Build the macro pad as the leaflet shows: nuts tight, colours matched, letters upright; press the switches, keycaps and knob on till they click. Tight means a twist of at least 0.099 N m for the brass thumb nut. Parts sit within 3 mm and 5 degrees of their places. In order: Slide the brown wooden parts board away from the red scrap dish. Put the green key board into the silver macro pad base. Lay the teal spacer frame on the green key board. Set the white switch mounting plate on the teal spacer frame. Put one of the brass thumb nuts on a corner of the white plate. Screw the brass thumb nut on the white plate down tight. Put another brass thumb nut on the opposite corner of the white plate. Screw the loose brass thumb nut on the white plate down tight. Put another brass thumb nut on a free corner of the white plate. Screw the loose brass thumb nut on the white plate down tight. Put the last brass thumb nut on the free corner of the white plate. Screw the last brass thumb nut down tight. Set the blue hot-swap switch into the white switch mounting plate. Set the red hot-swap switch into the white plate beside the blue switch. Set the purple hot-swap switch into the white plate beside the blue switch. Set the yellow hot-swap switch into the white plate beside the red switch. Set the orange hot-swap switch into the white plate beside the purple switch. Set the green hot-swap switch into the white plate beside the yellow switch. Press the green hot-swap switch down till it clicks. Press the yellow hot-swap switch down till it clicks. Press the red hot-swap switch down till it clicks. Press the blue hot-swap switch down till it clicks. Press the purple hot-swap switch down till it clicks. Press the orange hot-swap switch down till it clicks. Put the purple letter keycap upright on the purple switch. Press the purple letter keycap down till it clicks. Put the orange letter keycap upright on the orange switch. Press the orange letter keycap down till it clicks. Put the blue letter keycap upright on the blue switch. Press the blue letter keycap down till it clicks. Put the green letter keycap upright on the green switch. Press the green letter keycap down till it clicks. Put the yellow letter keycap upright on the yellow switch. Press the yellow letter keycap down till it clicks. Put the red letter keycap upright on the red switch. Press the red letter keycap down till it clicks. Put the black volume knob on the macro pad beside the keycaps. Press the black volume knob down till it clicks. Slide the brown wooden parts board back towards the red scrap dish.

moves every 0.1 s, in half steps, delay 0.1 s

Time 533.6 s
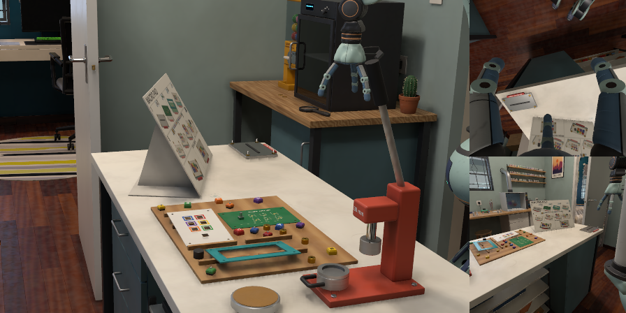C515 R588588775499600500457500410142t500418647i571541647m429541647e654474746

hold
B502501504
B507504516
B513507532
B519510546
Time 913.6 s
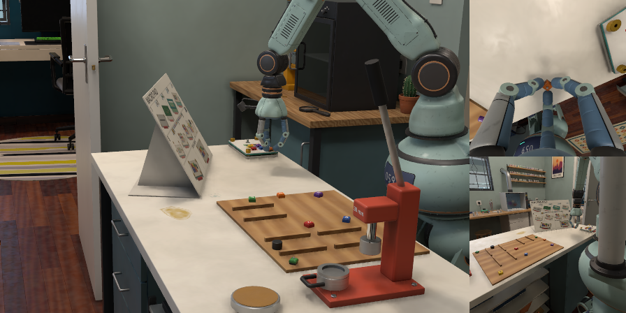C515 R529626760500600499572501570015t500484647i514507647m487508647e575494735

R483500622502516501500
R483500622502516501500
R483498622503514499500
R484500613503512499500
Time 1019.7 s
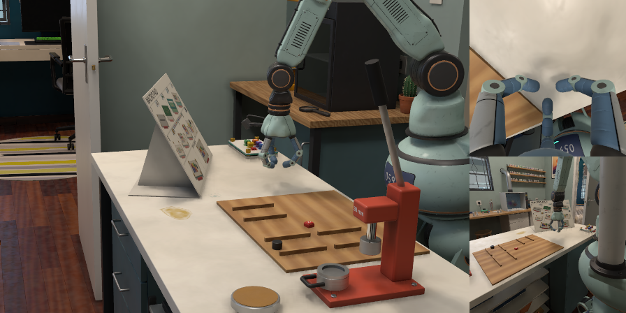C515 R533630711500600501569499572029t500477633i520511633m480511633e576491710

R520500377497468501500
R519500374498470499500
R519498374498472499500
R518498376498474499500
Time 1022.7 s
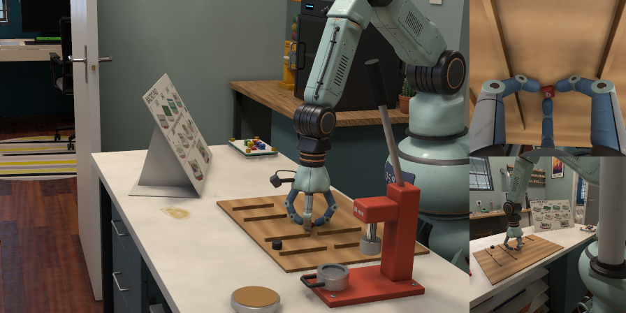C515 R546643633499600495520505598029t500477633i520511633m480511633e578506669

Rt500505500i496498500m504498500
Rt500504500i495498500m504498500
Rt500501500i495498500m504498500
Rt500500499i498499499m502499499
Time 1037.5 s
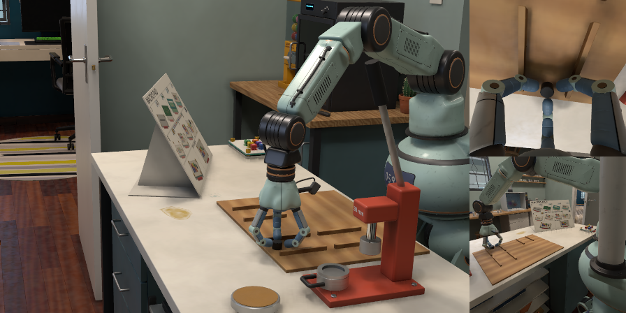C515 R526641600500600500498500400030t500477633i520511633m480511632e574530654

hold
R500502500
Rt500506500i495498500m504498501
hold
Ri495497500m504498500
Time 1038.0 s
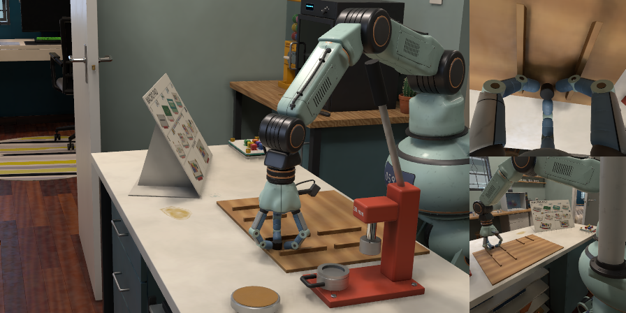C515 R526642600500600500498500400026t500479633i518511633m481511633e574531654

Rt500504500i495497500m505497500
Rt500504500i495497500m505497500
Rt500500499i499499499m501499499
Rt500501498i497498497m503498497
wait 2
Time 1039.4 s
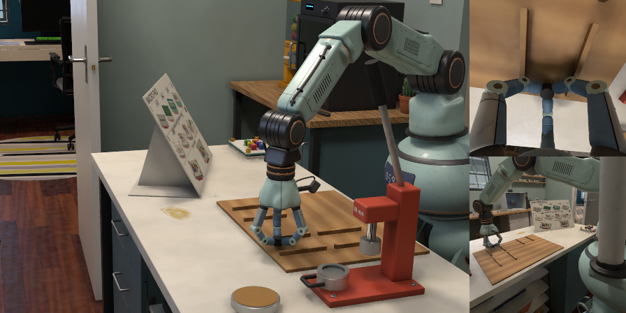C515 R526639600500600500498500400019t500482632i514508633m485509632e574529655

R496462581
R496478607500496500500
R496492621
R495498625501496498500
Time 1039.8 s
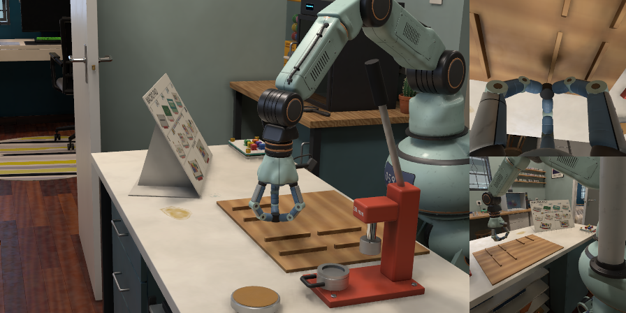C515 R525631615499600500500500400019t500482632i514508633m485509632e575515664

R495498623501494498500
R494498624501494498500
R495500625501494498500
R496500624503494499500
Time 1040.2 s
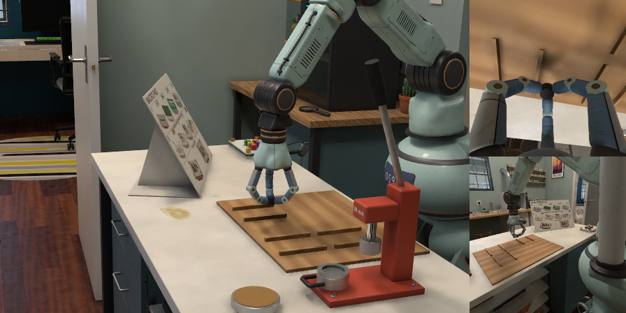C515 R524631642500600499504499400019t500482632i514508633m485509632e573505677

R496498621502494501500
R495498623500494500500
R495498623501494498500
R494500627503494499500
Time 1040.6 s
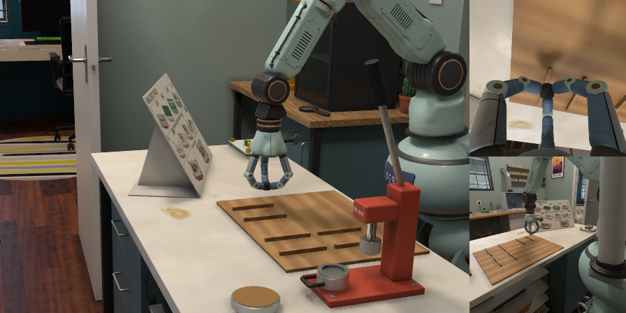C515 R522630669500600499508499400019t500482632i514508633m485509632e572499691

R493498622502494501500
R494498620502494501500
R495498623503494499500
R495500623501494498500
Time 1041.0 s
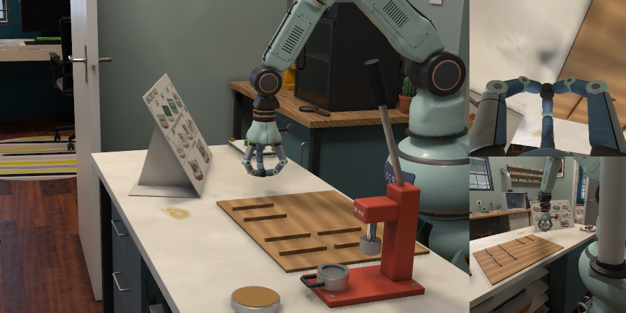C515 R521630697500600499513499401019t500482632i514508633m485509632e571496704

R496500621500492500500
R494498624502492501500
R494498624503494499500
R495500623503494499500m502498499
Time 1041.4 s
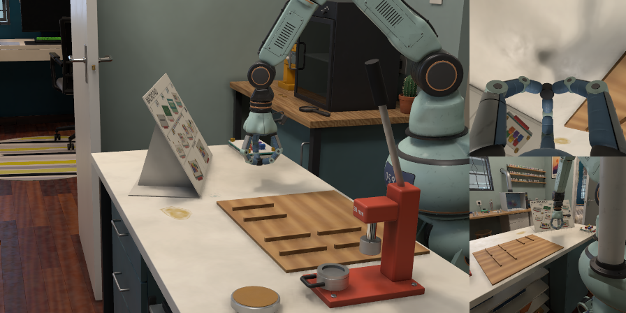C515 R520630724500600499518499402019t500482632i514508633m485509632e570496718

R494500624502494501500
R494498624500494500500
R494498624501494498500
R494500624503494499500
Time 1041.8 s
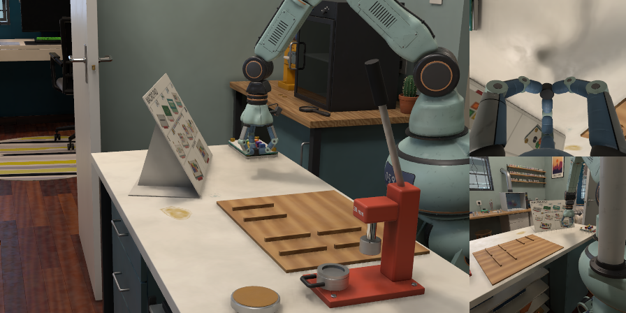C515 R519630751500600499523499403019t500482632i514508632m484508633e569499731

R494500624502494501500
R495498625502494501500
R495498623502494501500
R493500622
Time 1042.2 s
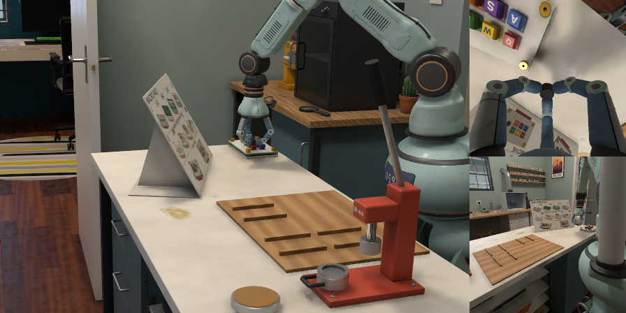C515 R517629778500600499527499404019t500482632i514508632m484508633e569505746

R494500620502496501500
R495500615
R496500602501498498500
R496506583501498498500
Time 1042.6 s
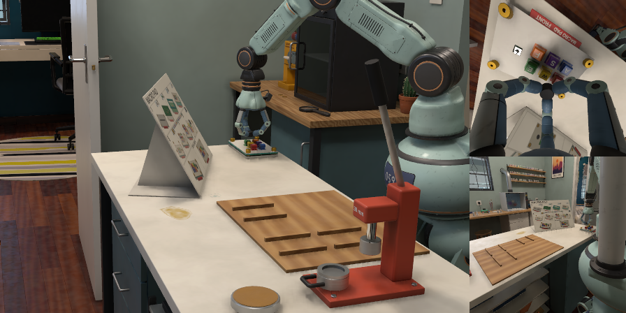C515 R516629804500600500531500405019t500482632i514508632m484508633e569514760

R495512566502498501500i499498499m503499498
R497518541
R499520521
R499514509
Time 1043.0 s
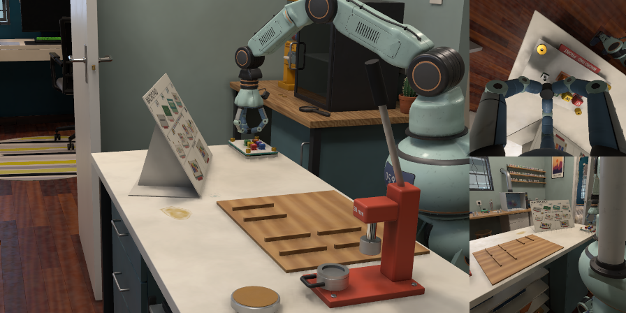C515 R516632819500600499532499405019t500482632i515507633m485508632e569523768

hold
R500502500
hold
hold
hold
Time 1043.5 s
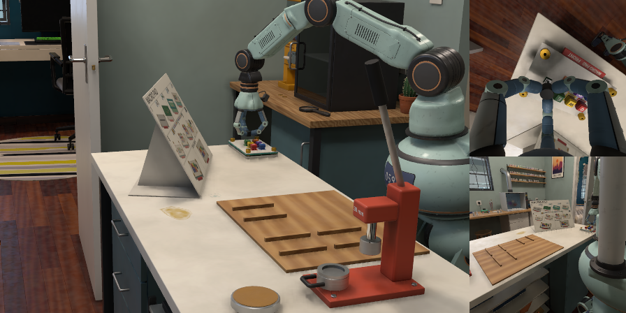C515 R515634820500600500532500405019t500482632i515507633m485508632e569525769

hold
R500506500
R500512500i497499499m501498499
R501512498
R500510500
R498506499
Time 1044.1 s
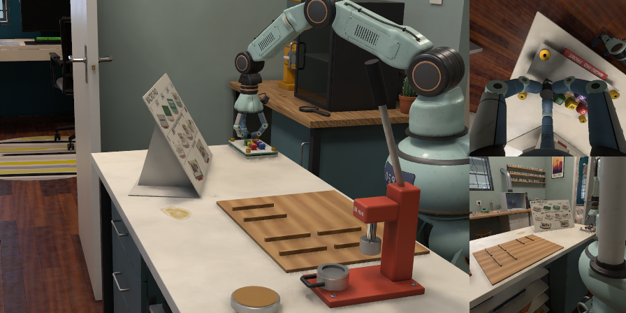C515 R516635820500600500532500405019t500482632i514507633m484508632e568526769

R498504499
R500502500
R502502501
hold
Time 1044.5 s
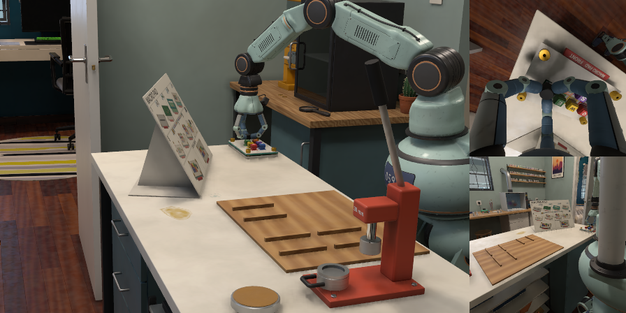C515 R515636820500600500532500405019t500482632i514507633m484508632e568526769

R500502500
R498504499
R498506499
hold
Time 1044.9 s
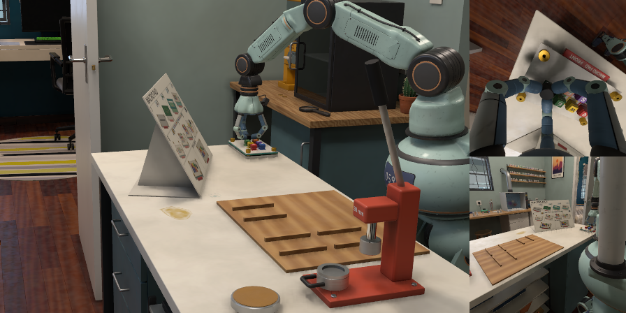C515 R516637820500600500532500405019t500482632i514507633m484508632e568527769

hold
hold
R500504500
R500506500
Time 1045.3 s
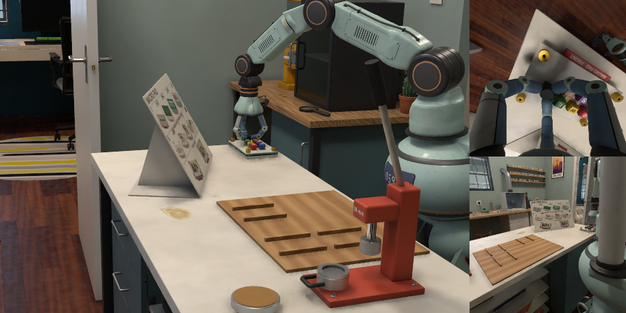C515 R515637820500600500532500405019t500482632i514507633m484508632e568527769

R499506502
R499504502t500501500i499499499m502499499
R500504500i499500500m501500500
R500502500t500499500i501500500m499500500
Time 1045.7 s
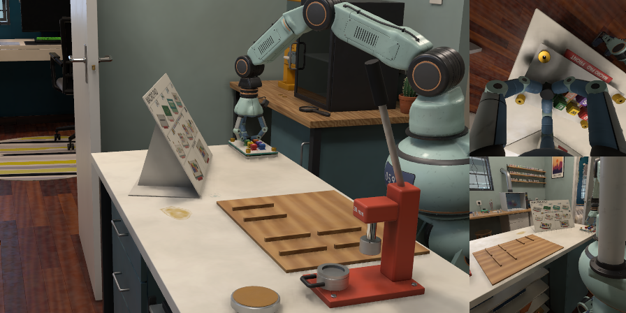C515 R515638820500600500532500405019t500482632i514508633m484508632e568528770

Rt500496500i503501500m497501500
Rt500495500i503502500m496502500
Rt500497500
Ri503502500
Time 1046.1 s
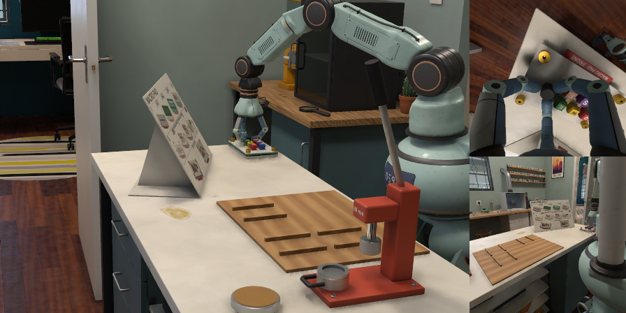C515 R515639820500600500532500405024t500478633i517509633m482509632e568528770

Ri502502500m500501500
hold
hold
R500484500
R500472500
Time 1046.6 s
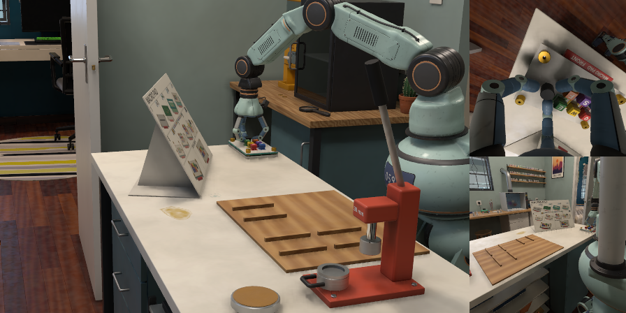C515 R516638820500600500532500405029t500477632i519511633m481511633e568528770

R500476500
R499490502
hold
hold
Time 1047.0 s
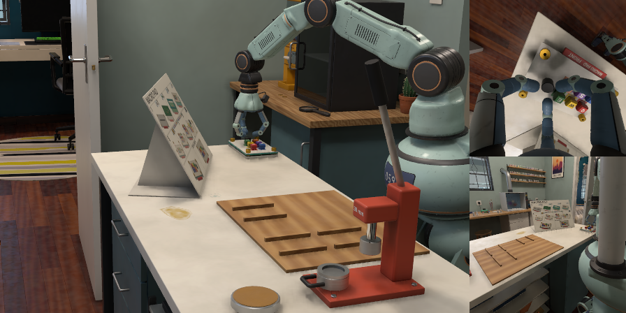C515 R515634820500600500532500405029t500477632i519511633m481511633e568525769

hold
Rt500506500i495497500m504498500
hold
Rm504498500
Rt500504500i495497500m505498500
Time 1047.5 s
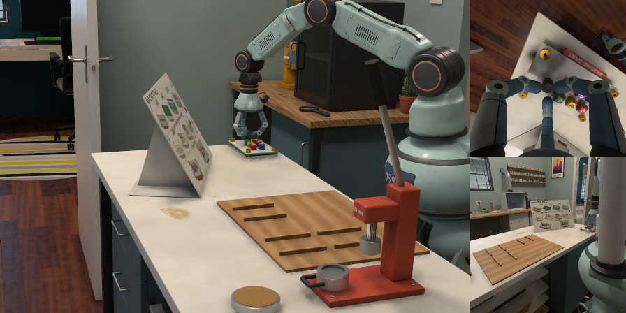C515 R515634820500600500532500405020t500482632i515509633m483509633e568525769

Rt500503500i495497500m504498500
Rt500504500i495497500m504498500
Rt500504500m504497500
Rt500504500m504498500
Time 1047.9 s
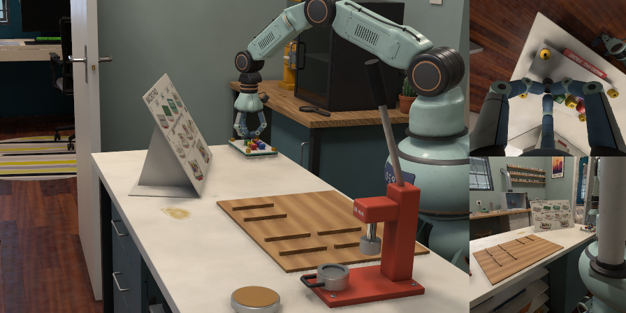C515 R515634820500600500532500405010t500486633i510506633m488507633e568525769

Rt500503498i494497496m505497497
Rt500500499i499499499m501500499
R502504501t500501500m500500501
R502512501i502501501m499500501
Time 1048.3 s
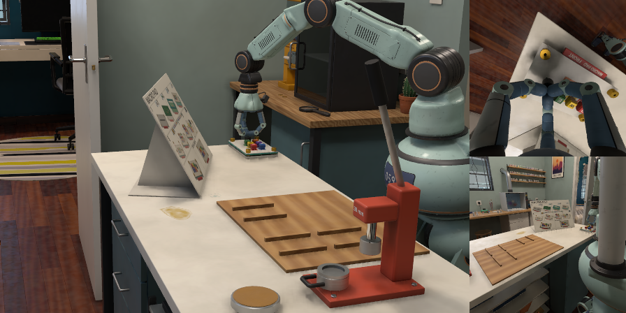C515 R515635820500600500532500405003t500489631i507504631m492505631e568525769

R500516500i501501501m500500501
R498516499
R500518500
R500518500t500499502
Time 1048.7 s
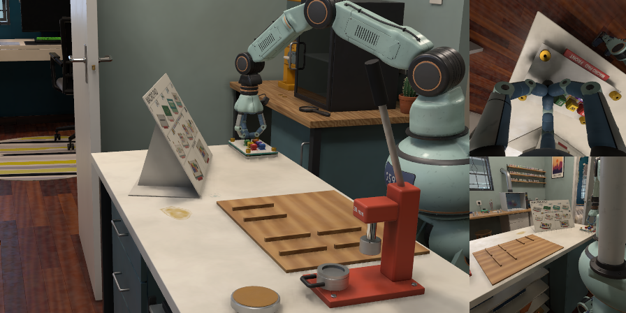C515 R515636820500600500532500405003t500491631i508504631m492505631e568526769

Ri501501502m499500502
hold
Ri501501503
R500504500t500498503m499500503
R500484500m498500503
R506466494t500484502i514508502m486507502
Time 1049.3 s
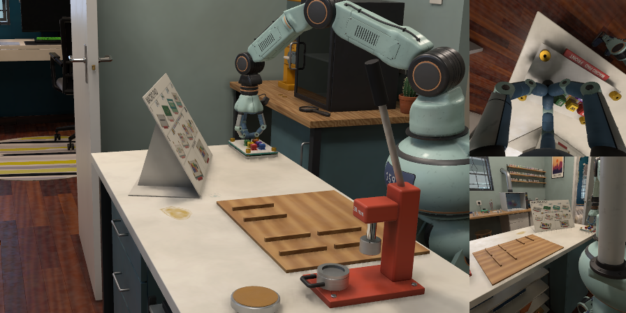C515 R515636820500600500532500405003t500490633i508505633m492505633e568526769

R515452484t500475502i523513503m477513503
R523448475t500477505i522513506m478513506
R526446471t500485505
R522452474m494504503
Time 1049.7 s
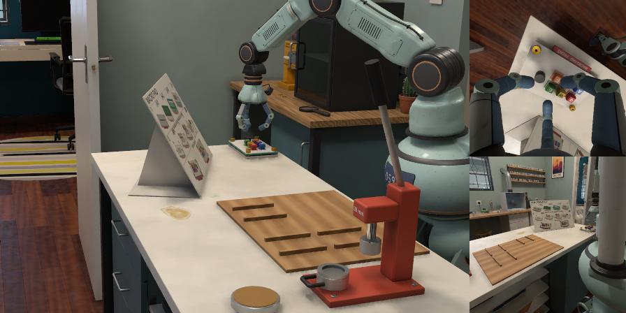C515 R519626816500600500532500405052t500466637i529517638m471517638e571517766

R517464480
R510478488i501500500
R505490496
hold
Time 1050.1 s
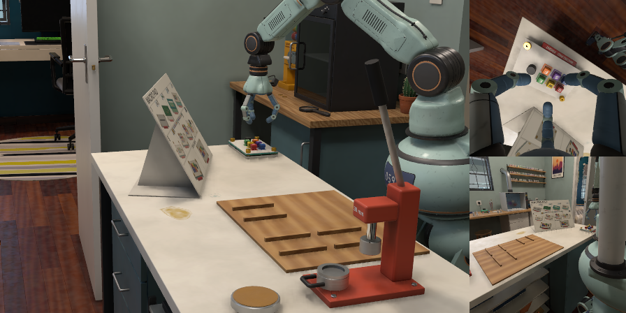C515 R522619813500600500532500405060t500462640i533519640m467519640e575509762

hold
hold
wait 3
R493514507t500504496i496498494m504498494
R484528518t500505494
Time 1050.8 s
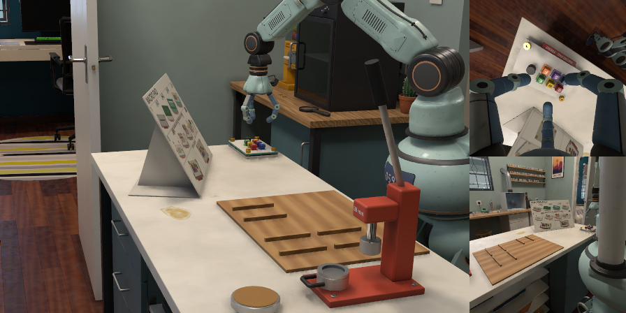C515 R522619813500600500532500405060t500462640i533519640m467519640e575509762

R477540525i496498494m504498494
R474546526i496498497m504498497
R479546522t500501499i496497499m504497499
R485540516t500501499i496497500m504497500
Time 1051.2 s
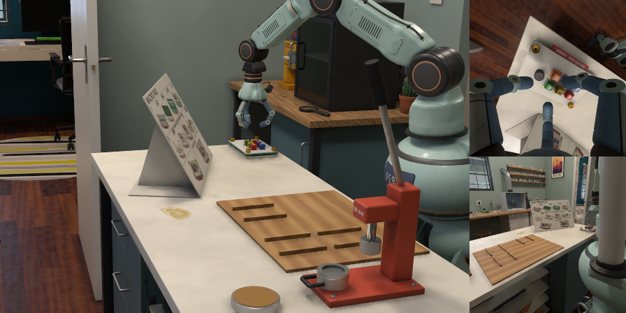C515 R518626818501600500532500405049t500467634i528516633m472516633e571518766

R491532511t500502499i496497500m504497500
R495522504t500503499i495498500m505497500
R499512502t500504500i495498500m505497500
R500506500i495498500m505498500
